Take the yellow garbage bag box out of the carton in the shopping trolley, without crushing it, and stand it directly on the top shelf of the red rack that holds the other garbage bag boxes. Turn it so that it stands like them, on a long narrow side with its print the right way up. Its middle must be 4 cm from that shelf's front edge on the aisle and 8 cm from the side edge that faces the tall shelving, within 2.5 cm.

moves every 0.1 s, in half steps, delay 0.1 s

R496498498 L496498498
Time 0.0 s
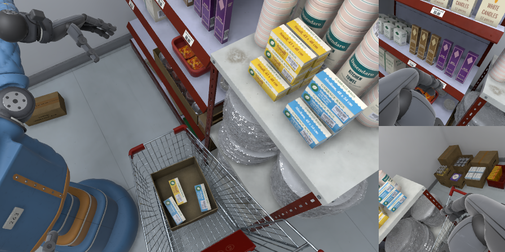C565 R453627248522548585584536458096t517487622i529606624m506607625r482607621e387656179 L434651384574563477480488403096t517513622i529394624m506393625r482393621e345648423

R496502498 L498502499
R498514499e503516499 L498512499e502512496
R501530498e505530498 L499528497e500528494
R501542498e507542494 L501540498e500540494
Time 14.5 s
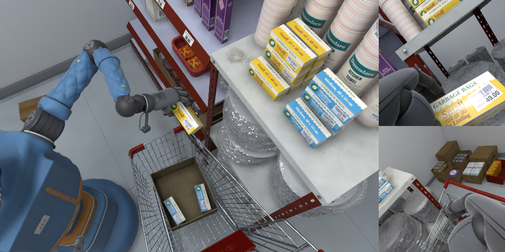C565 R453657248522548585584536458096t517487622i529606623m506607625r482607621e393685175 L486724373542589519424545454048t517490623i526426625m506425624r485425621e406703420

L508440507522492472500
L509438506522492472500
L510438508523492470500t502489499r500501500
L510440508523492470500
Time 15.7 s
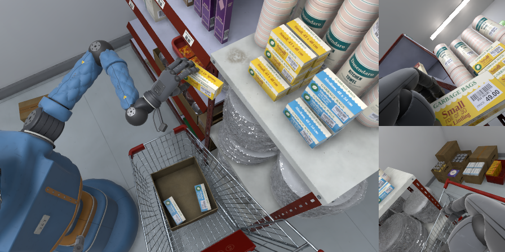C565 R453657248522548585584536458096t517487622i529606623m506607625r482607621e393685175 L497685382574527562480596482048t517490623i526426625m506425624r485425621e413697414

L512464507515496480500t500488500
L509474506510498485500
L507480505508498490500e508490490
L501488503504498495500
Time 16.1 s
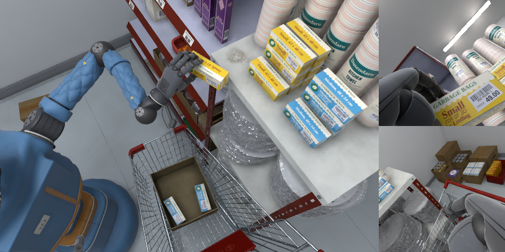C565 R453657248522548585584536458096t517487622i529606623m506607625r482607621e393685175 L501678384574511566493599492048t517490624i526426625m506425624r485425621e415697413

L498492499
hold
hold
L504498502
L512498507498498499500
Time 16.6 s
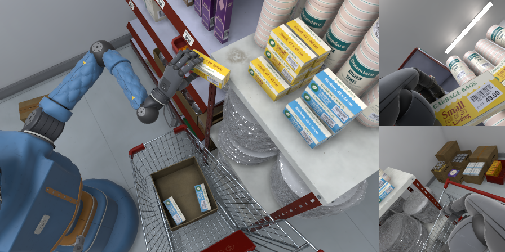C565 R453657248522548585584536458096t517487622i529606623m506607625r482607621e393685175 L501677384574509566494600493048t517490624i526426625m506425624r485425621e415696413

L523496512498496499500
L529496514499494502500
L534498516499494502500
L536498517497494501500
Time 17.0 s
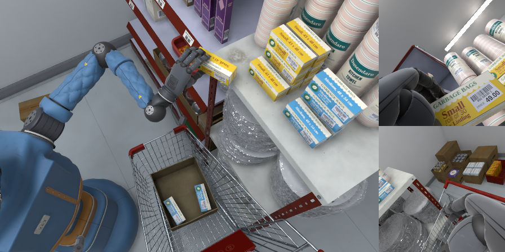C565 R453657248522548585584536458096t517487622i529606623m506607625r482607621e393685175 L507677387572511569494599492048t517490624i526426625m506425624r485425621e417695411

L532498517
L526498515500498500500
L521502513
L515504510
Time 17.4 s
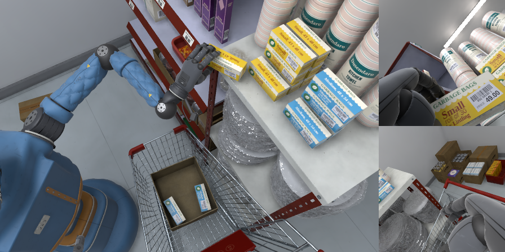C565 R453657248522548585584536458096t517487622i529606623m506607625r482607621e393685175 L515678391570512571493599490048t517490624i526426625m506425624r485425621e420695408

L507506505
L500504500
L496500498
hold
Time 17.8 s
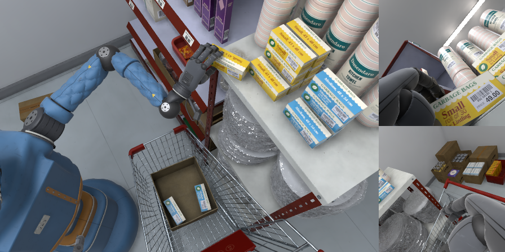C565 R453657248522548585584536458096t517487622i529606623m506607625r482607621e393685175 L517679392570512571493599491048t517490624i526426625m506425624r485425621e421695408

hold
hold
hold
L494494498
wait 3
Lt501494500i500503500m500502500
Lt499500500i500501500m500501500r500501500
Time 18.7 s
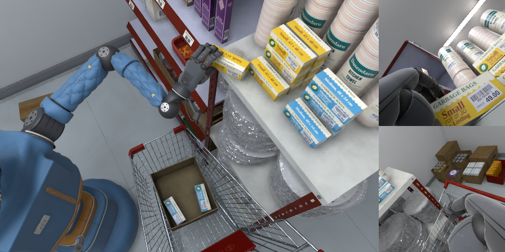C565 R453657248522548585584536458096t517487622i529606623m506607625r482607621e393685175 L517679392570512571493599490048t517490624i526426625m506425624r485425621e421695408

Lt500501500i500499500m500499500r500499500
Lt500501500i500498500m500498500r500498500
Lt500501500i500497500m500497500r500497500
Lt500502500i500497500m500497500r500496500
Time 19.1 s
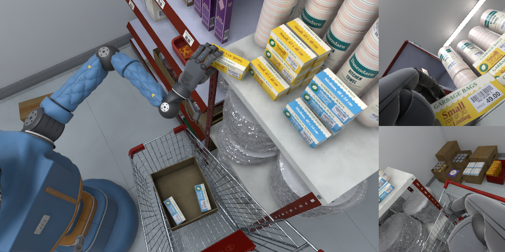C565 R453657248522548585584536458096t517487622i529606623m506607625r482607621e393685175 L517679392570512571493599490051t516492624i526425625m506424625r485424621e421695408

Lt501508500i501488500m500489500r499489500
Lt501512500i501485500m500486500r499486500
Lt501509500
Lt500501500
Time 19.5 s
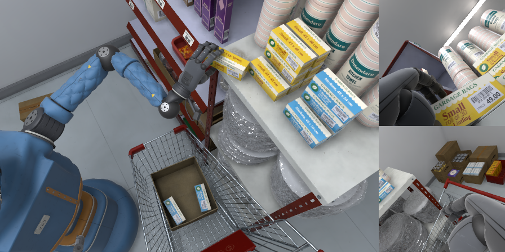C565 R453657248522548585584536458096t517487622i529606624m506607625r482607621e393685175 L517679392570511571493599490069t517500624i527414625m506414625r484414621e421695408

Lt500495500
hold
hold
hold
L493498497499502502500
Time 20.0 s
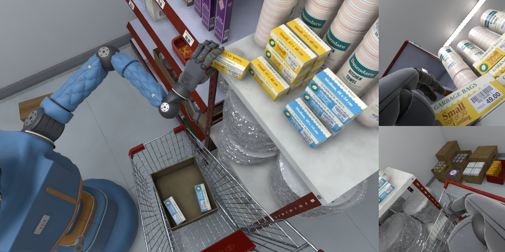C565 R453657248522548585584536458096t517487622i529606623m506607625r482607621e393685175 L517679392570511571493599490074t517499624i528408625m506408625r483408621e421695408

L488496493498508504500e491498507
L480494490497514503500e481498516
L474494485495520507500
L467494480494524509500
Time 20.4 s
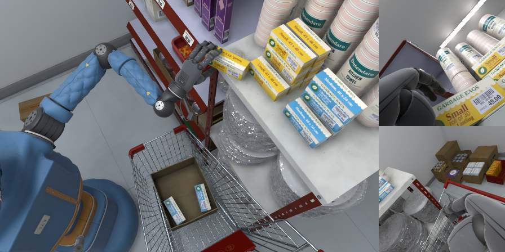C565 R453657248522548585584536459096t517487622i529606623m506607625r482607621e393685175 L514679390575515565490599489074t517498624i528408625m506408625r483408621e418695410

L463494479493528508500
L463498479493528508500
L467506480495524507500
L478520485496518505500
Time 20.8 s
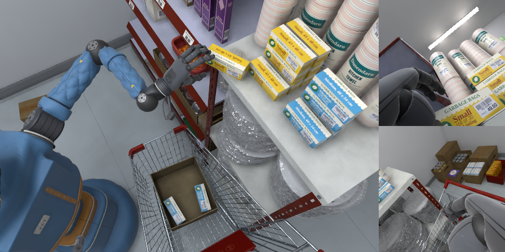C565 R453657248522548585584536459096t517487622i529606623m506607625r482607621e393685175 L508679386584522550482598487074t517498624i528408625m506408625r483408621e410699417

L490536494
L496544498
L498542499
L503530503
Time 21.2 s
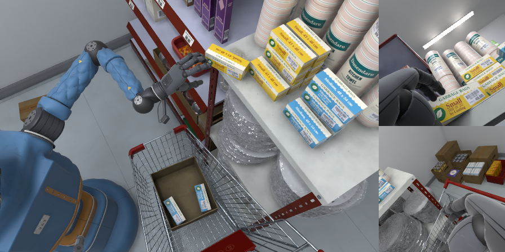C565 R453657248522548585584536458096t517487622i529606623m506607625r482607621e393685175 L506687384587525542479597487074t517498624i528408625m506408625r483408621e406704420

L511516509
L517506511
L518500509
L518498509
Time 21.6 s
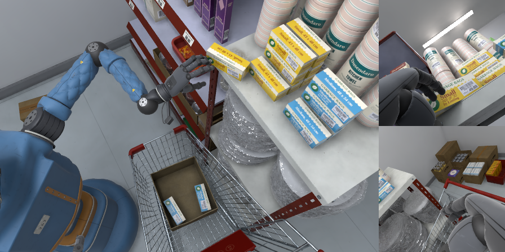C565 R453657248522548585584536459096t517487622i529606623m506607625r482607621e393685175 L508692385587525543479597487074t517498624i528408625m506408625r483408621e407705420

L515496510
L515496510
L517496511
L518496509
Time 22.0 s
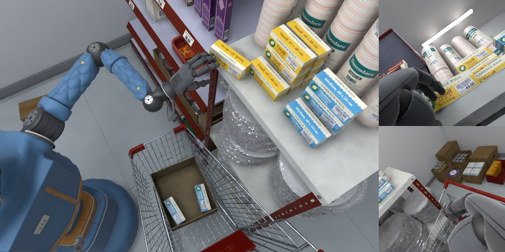C565 R453657248522548585584536458096t517487622i529606623m506607625r482607621e393685175 L513692388587525543479597487074t517498624i528408625m506408625r483408621e408704419

Re501502503 L515496510e509488493
L513496510
L512494507
L507496505
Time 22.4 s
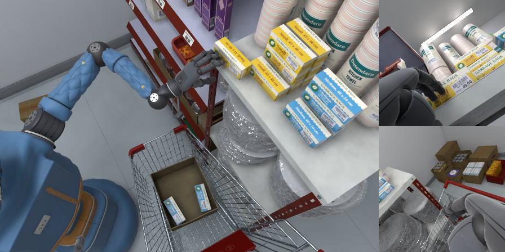C565 R453657248522548585584536458096t517487622i529606623m506607625r482607621e393685175 L517692391587525543479597487074t517498624i528408625m506408625r483408621e409703418

hold
L498496499
hold
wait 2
L484494491
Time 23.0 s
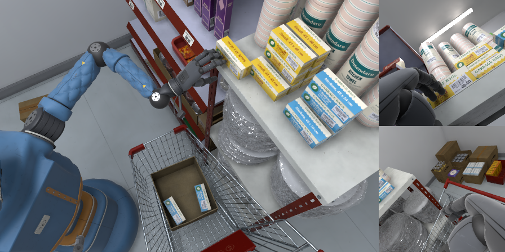C565 R453657248522548585584536458096t517487622i529606623m506607625r482607621e393685175 L518692391587525543479597487074t517498624i528408625m506408625r483408621e409703418

L470490483
L458486476
L448486468
L443484466
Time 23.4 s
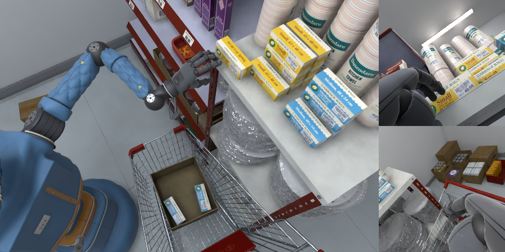C565 R453657248522548585584536459096t517487622i529606623m506607625r482607621e393685175 L513691388587525543479597487074t517498624i528408625m506408625r483408621e408703419

L443482466
L449486471
L459488474
L469490481
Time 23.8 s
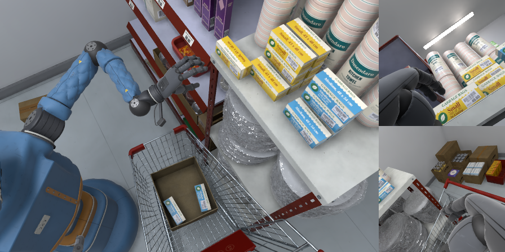C565 R453657248522548585584536459096t517487622i529606623m506607625r482607621e393685175 L501689381587525543479597487074t517498624i528408625m506408625r483408621e405704420

L477492486
L488494493
hold
hold
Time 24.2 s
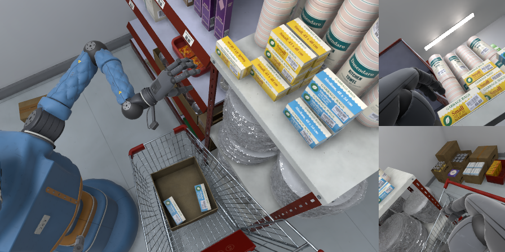C565 R453657248522548585584536459096t517487622i529606623m506607625r482607621e393685175 L497687378587525543479597487074t517498624i528408625m506408625r483408621e405704420

hold
L496496498
hold
hold
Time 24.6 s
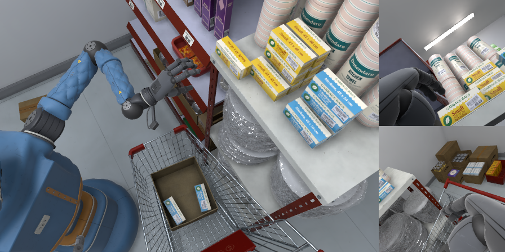C565 R453657248522548585584536459096t517487622i529606623m506607625r482607621e393685175 L497687378587525543479597487074t517498624i528408625m506408625r483408621e405704420

hold
hold
hold
hold
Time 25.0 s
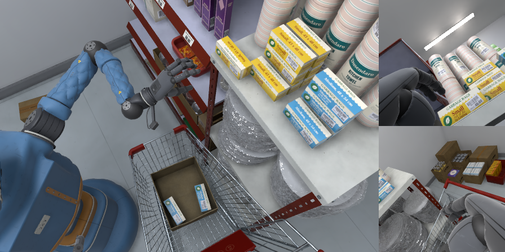C565 R453657248522548585584536459096t517487622i529606623m506607625r482607621e393685175 L497687378587525543479597487074t517498624i528408625m506408625r483408621e405704420

done
